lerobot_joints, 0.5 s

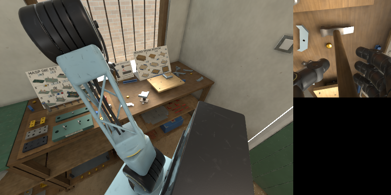R joints 2 20 -36 102 -9 54 10, 560 -413 185, -9 -34 -94, 76 -63 16, 49, tips 0 -37 176, 30 35 178, 0 35 178, -30 35 178. Torso joints 310. Base. Head -61 42. Camera -20 130 688, 36 -65 -67, -88 -48 0
{"j1.pos": 2.4, "j2.pos": 20.5, "j3.pos": -36.0, "j4.pos": 102.1, "j5.pos": -9.0, "j6.pos": 53.7, "j7.pos": 10.0, "grip.pos": 32, "thumb_x.pos": 0.0, "thumb_y.pos": -37.1, "thumb_z.pos": 175.8, "index_x.pos": 30.3, "index_y.pos": 34.5, "index_z.pos": 178.1, "middle_x.pos": 0.0, "middle_y.pos": 35.3, "middle_z.pos": 177.8, "ring_x.pos": -30.3, "ring_y.pos": 34.6, "ring_z.pos": 177.8, "t1.pos": 309.7, "forward.pos": 0.0, "left.pos": 0.0, "turn_left.pos": 0.0, "pan.pos": -61.3, "tilt.pos": 42.3}

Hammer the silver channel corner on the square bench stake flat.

{"j1.pos": 2.4, "j2.pos": 20.5, "j3.pos": -36.0, "j4.pos": 102.1, "j5.pos": -9.0, "j6.pos": 53.7, "j7.pos": 10.0, "grip.pos": 21, "thumb_x.pos": 0.0, "thumb_y.pos": -27.6, "thumb_z.pos": 175.8, "index_x.pos": 30.3, "index_y.pos": 25.7, "index_z.pos": 177.7, "middle_x.pos": 0.0, "middle_y.pos": 26.4, "middle_z.pos": 177.8, "ring_x.pos": -30.3, "ring_y.pos": 26.7, "ring_z.pos": 177.7, "t1.pos": 309.7, "forward.pos": 0.2, "left.pos": 0.0, "turn_left.pos": 0.0, "pan.pos": -61.2, "tilt.pos": 42.3}
